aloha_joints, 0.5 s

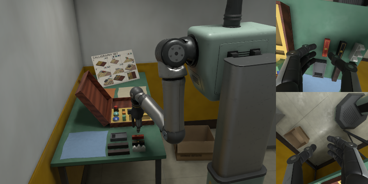R joints 86 47 -110 106 -68 -9 8, 470 -247 158, 0 0 -100, -77 64 0, 30, tips 0 -25 145, 23 23 147, 0 23 146, -23 23 146. L joints -13 -2 12 115 12 -99 -30, 385 323 73, 6 0 -100, -99 10 -6, 32, tips 0 25 145, 23 -24 147, 0 -24 147, -23 -24 147. Torso joints 890. Base. Camera -769 545 858, 89 -18 -42, -22 -98 -4
[-0.221, -0.028, 0.215, 2.011, 0.208, -1.730, -0.517, 0.25, 0.000, 0.025, 0.145, 0.023, -0.024, 0.147, 0.000, -0.024, 0.147, -0.023, -0.024, 0.147, 1.497, 0.815, -1.919, 1.854, -1.193, -0.157, 0.146, 0.24, 0.000, -0.025, 0.145, 0.023, 0.023, 0.147, 0.000, 0.023, 0.146, -0.023, 0.023, 0.146, 0.890, 0.000, 0.000, 0.000]

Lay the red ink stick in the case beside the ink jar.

[-0.245, -0.060, 0.236, 1.999, 0.184, -1.696, -0.585, 0.26, 0.000, 0.025, 0.145, 0.023, -0.024, 0.147, 0.000, -0.025, 0.147, -0.023, -0.023, 0.147, 1.497, 0.815, -1.919, 1.854, -1.193, -0.157, 0.146, 0.24, 0.000, -0.025, 0.145, 0.023, 0.023, 0.146, 0.000, 0.023, 0.147, -0.023, 0.022, 0.146, 0.890, 0.000, 0.000, 0.000]
